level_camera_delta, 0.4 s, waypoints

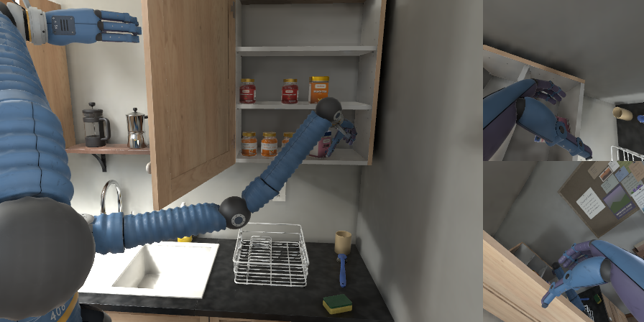R -274 -116 797, 35 0 94, 94 0 -35, 72, tips 15 -2 142, 23 85 142, 6 85 142, -10 86 137. L 384 247 1320, 0 87 50, -79 31 -53, 108, tips 15 20 141, 23 -103 142, 6 -103 142, -11 -104 138. Camera 1762, 0 22 97, 100 0 0

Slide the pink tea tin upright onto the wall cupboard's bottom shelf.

done
